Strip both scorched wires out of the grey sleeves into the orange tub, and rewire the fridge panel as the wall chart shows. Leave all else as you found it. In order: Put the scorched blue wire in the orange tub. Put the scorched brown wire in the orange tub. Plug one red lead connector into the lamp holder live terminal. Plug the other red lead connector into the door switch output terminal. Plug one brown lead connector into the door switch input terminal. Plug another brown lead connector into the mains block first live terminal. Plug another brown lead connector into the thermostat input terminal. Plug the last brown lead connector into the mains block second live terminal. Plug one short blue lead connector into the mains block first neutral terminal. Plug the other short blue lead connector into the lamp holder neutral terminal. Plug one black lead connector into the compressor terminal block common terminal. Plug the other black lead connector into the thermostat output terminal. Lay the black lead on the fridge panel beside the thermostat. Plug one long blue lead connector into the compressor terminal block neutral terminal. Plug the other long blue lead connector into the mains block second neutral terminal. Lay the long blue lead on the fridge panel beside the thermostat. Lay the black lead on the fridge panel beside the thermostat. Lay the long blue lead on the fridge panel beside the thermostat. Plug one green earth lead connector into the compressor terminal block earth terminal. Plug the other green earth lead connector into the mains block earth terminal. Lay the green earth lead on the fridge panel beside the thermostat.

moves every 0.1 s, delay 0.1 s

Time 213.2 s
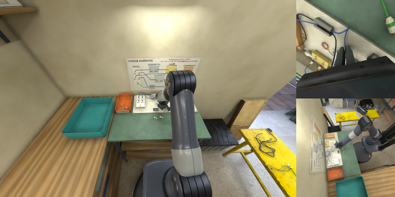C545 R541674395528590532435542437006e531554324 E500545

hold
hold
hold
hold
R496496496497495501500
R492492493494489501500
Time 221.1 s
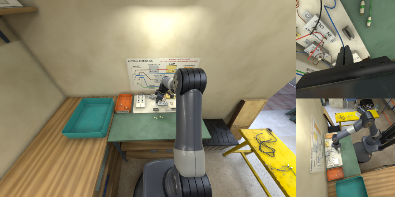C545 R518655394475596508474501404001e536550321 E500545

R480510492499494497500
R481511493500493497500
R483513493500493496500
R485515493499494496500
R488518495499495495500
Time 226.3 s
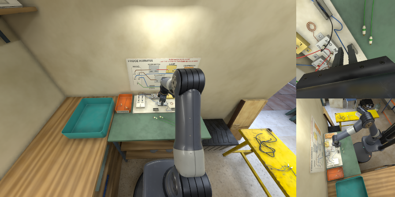C545 R531658391495600501475500403012e538551321 E500545

R507503499502491512500
R507503498502491512500
R507503498502491512500
R507503498502491512500
R506502499502492511500
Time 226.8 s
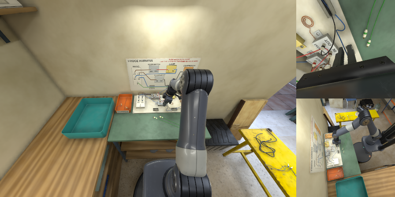C545 R535660390472596502492500400012e546553323 E500545

R504501499501495507500
hold
hold
hold
R500499499500500500497
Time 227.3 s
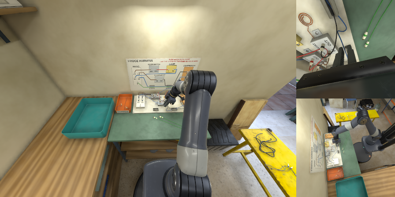C545 R536661390464593501499501400012e548554324 E500545

hold
R500499499500500500497
hold
hold
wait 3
R495503496500498496500
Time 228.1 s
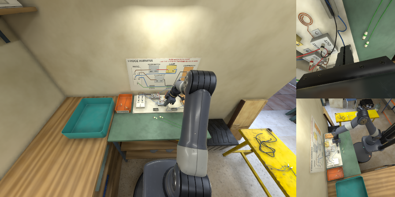C545 R536661390464593501499501400002e548554324 E500545

R488507493500496493500
R485509493501496492500
R486509493501496492500
R486508492500495493500
R486507491500495493500
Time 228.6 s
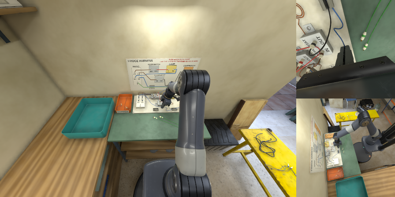C545 R529666387477597499507501400002e541553324 E500545

R486506492501496493500
R485505491501496494500
R485505491501495494500
R485504491501495494500
R485504491501496494500
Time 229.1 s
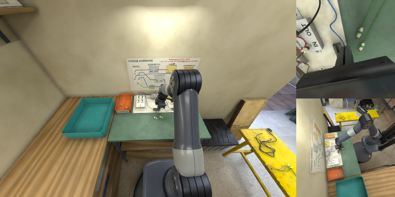C545 R521669382489599499516501401002e533552322 E500545

R485504492501497494500
R485504492501496494500
R486503492501497495500
R492501495501498497500
hold
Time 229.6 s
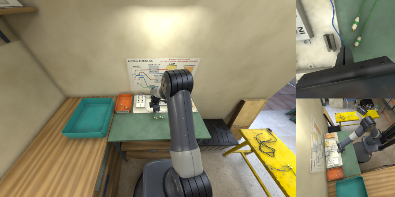C545 R513671379499600500521501402002e526552321 E500545

hold
R497499498
R494500497
R493500497
R493500497500499500500
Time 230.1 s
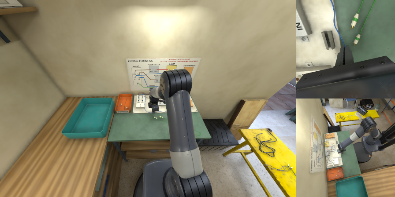C545 R511672378499600500521501402002e525552321 E500545

R493499497
R494499498
R496499498
hold
hold
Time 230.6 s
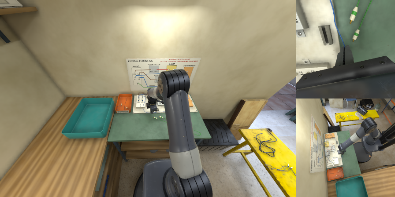C545 R508672377499600500522501403002e523552320 E500545

hold
R508499501500504502500
R515498503500509503500
R517498504500512504500
R516498504500512504500
R517497505500511502500
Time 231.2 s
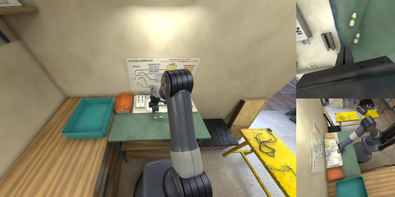C545 R514671379495600501508501400002e528552321 E500545

R517496506500510500500
R517496508500509499500
R516496509500508498500
R513496511500502495500
R511495513500496492500
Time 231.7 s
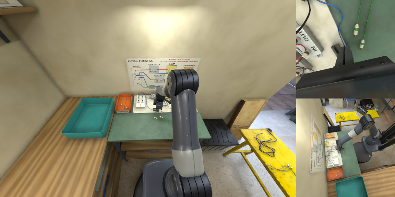C545 R523669384496600501492501400002e532553323 E500545

R509495515500492491500
R508496514500489490500
R505498509500492493500
hold
hold
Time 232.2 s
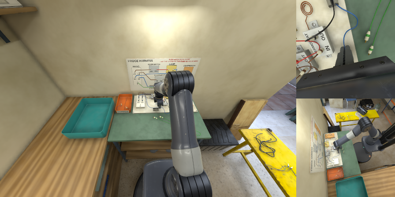C545 R526668390510599501506501400002e530556325 E500545

hold
R506502500500502496500
R511505500501504492500
R508504500501504494500
hold
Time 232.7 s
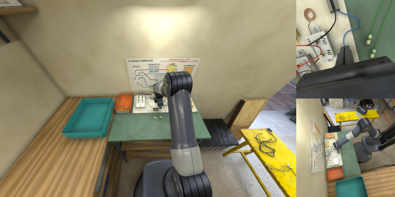C545 R529670390518598501501501400002e529557326 E500545

R500499499500500499500
hold
hold
R501503500500499494500
R501506500501498489500
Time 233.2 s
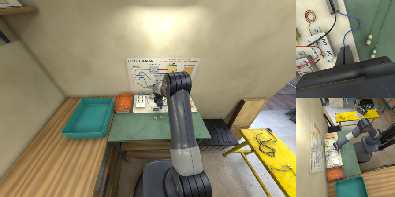C545 R529670391522597501502501400002e527558327 E500545

R500508500501499489500
R501508499500499491500
R501508499500499493500
R501507499501499495500
R501504499501500497500
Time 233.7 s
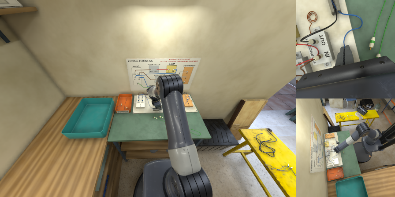C545 R529675391538593502504501400002e522563329 E500545

R501501499500500499500
hold
hold
R501499497500506502500
R500499495500512503500
R501499494501514503500
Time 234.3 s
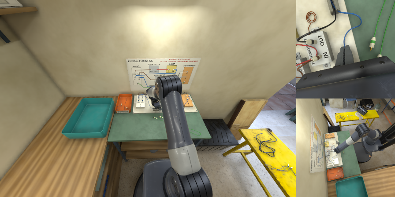C545 R530675390537593500498501400002e522563330 E500545

R501500494501515504500
R500499493500515504500
R500499494500513504520
R500499497501508503500
R501499498
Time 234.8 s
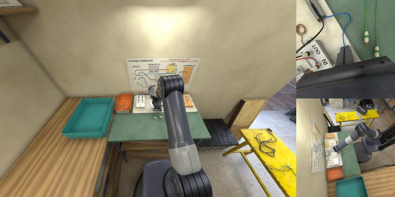C545 R529675387529595492472501404006e525563330 E500545

hold
hold
hold
R500497499
R500484497501500504500
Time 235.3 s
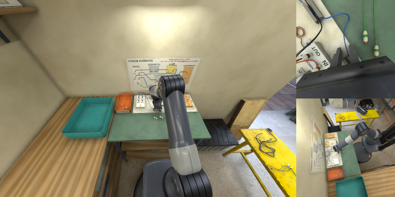C545 R529675387529595492471501404022e525563330 E500545

R501471495502501509506
R502474493505502515500
R501485492506503521500
R501491491507503524500
R501493490508503524500
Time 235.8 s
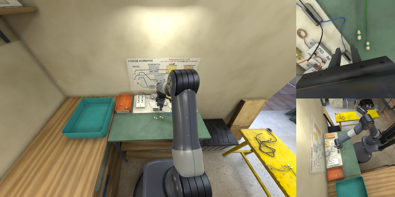C545 R529665384498600501467500405028e535550320 E500545

R501495488508503524500
R501496488508503524500
R501497488509503524500
R501498488509503523500
R501499488509503523500
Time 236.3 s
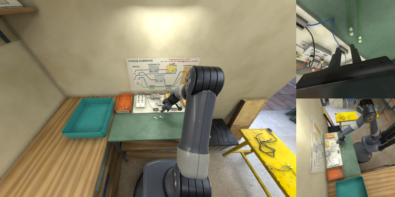C545 R530663378456588518462500408028e548546315 E500545

R500499488510502524500
R501500489511503524500
R501502490510503522500
R501509492507502515500
R500514495504501508500
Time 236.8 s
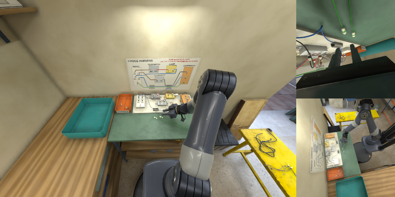C545 R531665372428560534457500410028e561553319 E500545

R499509497502500504500
hold
hold
R497509499500500500494
R495517500
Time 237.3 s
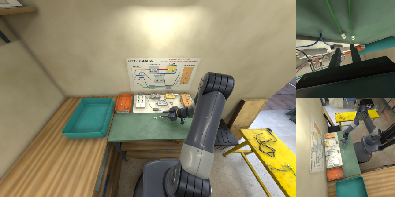C545 R530668372426557536457501410028e563556321 E500545

R495518500
R496515500
R498513499
R500509499
R500505499
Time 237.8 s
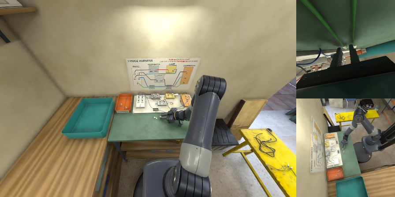C545 R528677372426557536457500410022e564563327 E500545

hold
hold
R500501499500500500478
hold
hold
hold
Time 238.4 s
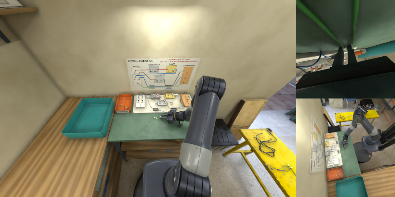C545 R528677372426557536457501410010e564564328 E500545

hold
hold
R501484499498492496500
R503468497497484491500
R508465495497480488500
R512470493497478486500
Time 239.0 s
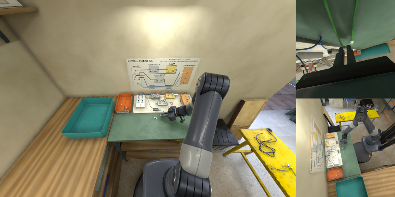C545 R530667371427566519476501403010e560554321 E500545

R514474493498476486500
R514474493499476486500
R516475493500476486500
R518476494502476485500
R521480498503476486500
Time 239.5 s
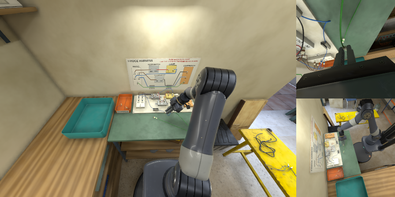C545 R539653367447584490521501402010e554546314 E500545

R524483501504476487500
R526487505505476487500
R527491508507476487500
R527495510508476488500
R527497511509476489500
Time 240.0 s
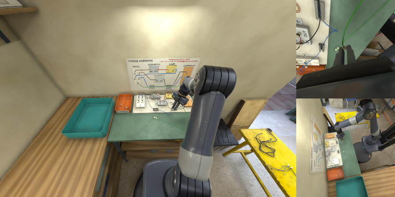C545 R553647370476595482562501422010e551544312 E500545

R527498511510476490500
R528498511512476490500
R528498511512477491500
R527497511512477493500
R527498512513477494500
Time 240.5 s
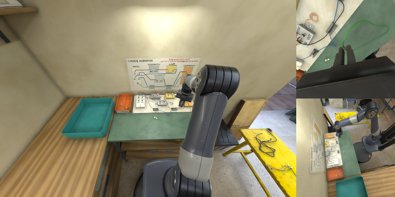C545 R568646377498600498590501457010e552542309 E500545

R527499512514477495500
R527501513514476497500
R526503514515476498500
R524506515515477499500
R523508516515476500500
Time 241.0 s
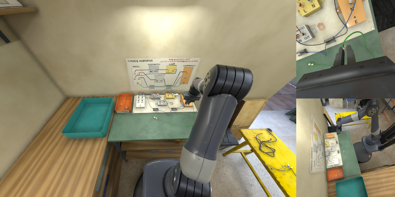C545 R582648385499597525600501501010e558542307 E500545

R522510517514476501500
R521512518514476503500
R519514518514476504500
R517515518514477505500
R516517519512478506500
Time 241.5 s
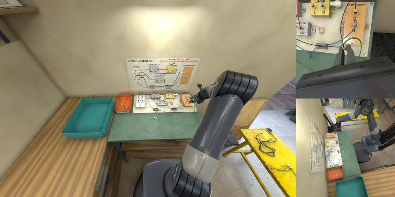C545 R593655395477587544589500545010e572552313 E500545

R513518519510481505500
R505519517506489503500
R498517513
R496509506501499500500
hold
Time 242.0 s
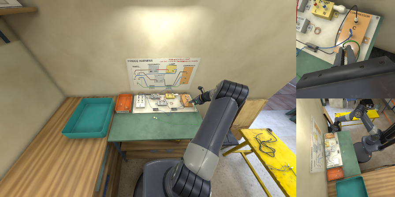C545 R596664403464581547579500561010e580565320 E500545

R500499499
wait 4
R499499499
hold
hold
hold
R499502499499500500500
R499504498
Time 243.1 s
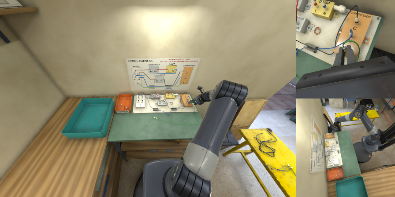C545 R596665403464581546579500561010e580565320 E500545

R499504498
R500504499
R500505499
R500505499
hold
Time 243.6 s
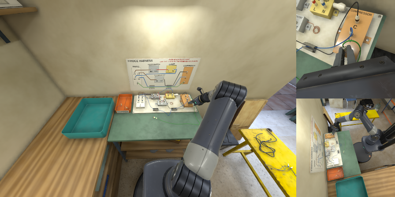C545 R596666403464581547579500561010e581566321 E500545

hold
hold
R500506499
R500509499
R500511499
R500513499
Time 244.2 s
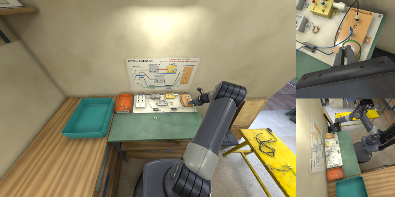C545 R596668404464581547579500561010e581567322 E500545

hold
hold
R500503499
R500498498
R500497498
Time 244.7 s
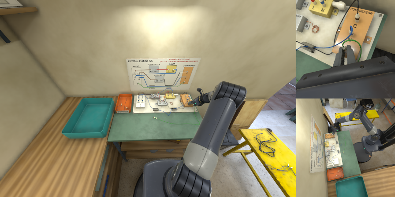C545 R596668403464581547579500561010e581567321 E500545

hold
hold
R500498499
R500499499500500500514
hold
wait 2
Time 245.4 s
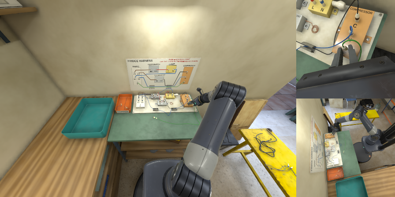C545 R596668403464581546579500561024e581567321 E500545

R500497498500501500504
R505481492499503499500
R509465486497507497500
R507464485493514495500
R500474486489520495500
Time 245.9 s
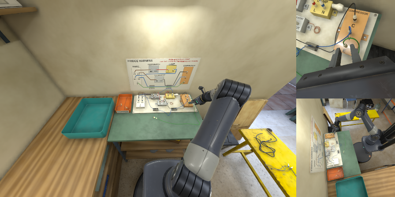C545 R598658399471584546584500554028e577557315 E500545

R488485487487523495500
R478494488487523495500
R473499490486523496500
R473501490486524497500
R472503490486524499500
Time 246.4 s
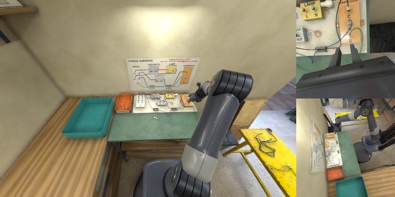C545 R589653393495595531599501513028e562548313 E500545

R471503490486524500500
R472503490486524502500
R472503490486525503500
R472503490486524505500
R472503490486524506500
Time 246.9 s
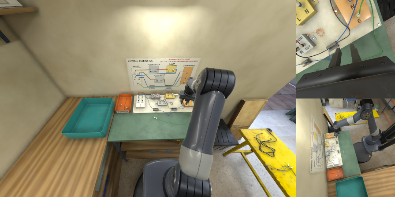C545 R575655388501600507596501472028e555549317 E500545

R472503490487524507500
R472502490488524508500
R471503489489524509500
R472503490490523510500
R472503490491523511500
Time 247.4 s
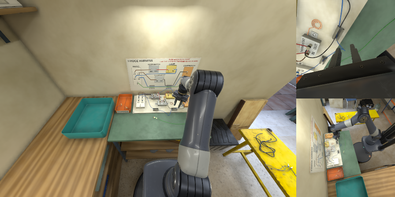C545 R557657383483597484570501429028e553554323 E500545

R472502489492524512500
R472502489493524513500
R472502490494524514500
R472502490495524514500
R472502490496524514500
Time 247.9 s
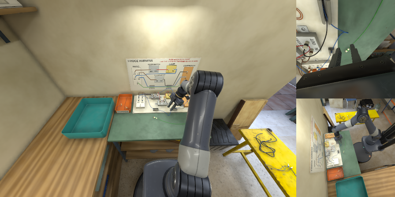C545 R542659378453587486531501405028e554554322 E500545

R473502490498523514500
R473503490499523514500
R472502490500524514500
R471502490502524515500
R473505490504523515500
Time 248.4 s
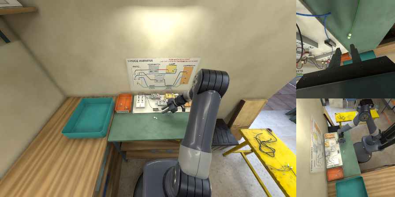C545 R526660373430571511485500401028e555550318 E500545

R477509491504521513500
R485515494503516508500
R493517497502509504500
R498511498
R500503499500501501500
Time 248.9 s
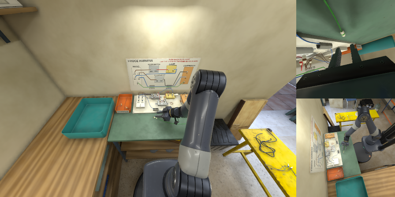C545 R517667370426557535458501409028e555554322 E500545

hold
hold
R497508500500500500494
R494517500
R495519500500499500500
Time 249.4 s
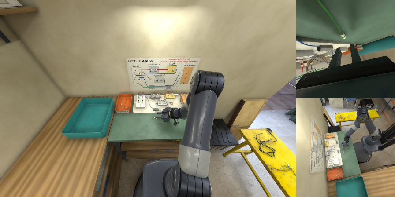C545 R516670370426557535457500410022e554557325 E500545

R497515500
R498512500
R499509499
R500505499
R501501499
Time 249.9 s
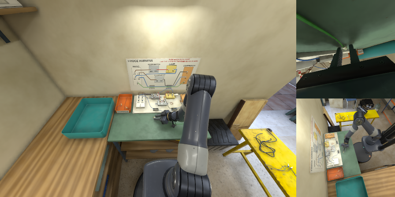C545 R515677370426557535458500409022e555562329 E500545

hold
R501500499500500500478
hold
hold
hold
hold
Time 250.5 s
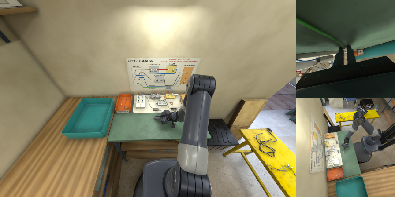C545 R515677370425557535458501409010e555562329 E500545

hold
R497488499498494495500
R493476498496487490500
R488478498496482487500
R484486497497480485500
R482491498498479484500
